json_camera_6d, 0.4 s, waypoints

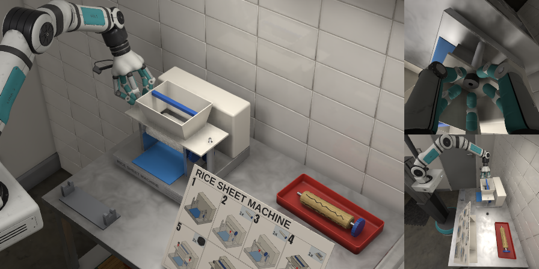R -192 -116 2068, 32 86 39, 85 -44 28, 38, tips 0 -27 146, 27 -9 147, 17 22 146, -15 22 146, -26 -7 146. Base. Camera 1438, -3 -76 -65
{"arm": {"position": [-0.192, -0.116, 2.068], "rotation": [-0.413, -0.242, 0.878, 0.853, -0.440, 0.280], "gripper": 0.038, "thumb": [0.000, -0.027, 0.146], "index": [0.027, -0.009, 0.147], "middle": [0.017, 0.022, 0.146], "ring": [-0.015, 0.022, 0.146], "little": [-0.026, -0.007, 0.146]}, "base": [0.000, 0.000, 0.000]}

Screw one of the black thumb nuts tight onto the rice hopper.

{"arm": {"position": [-0.188, -0.110, 2.070], "rotation": [-0.914, 0.126, 0.385, 0.279, -0.495, 0.823], "gripper": 0.040, "thumb": [0.000, -0.027, 0.146], "index": [0.027, -0.010, 0.147], "middle": [0.016, 0.022, 0.146], "ring": [-0.016, 0.022, 0.147], "little": [-0.026, -0.008, 0.146]}, "base": [0.000, 0.000, 0.000]}
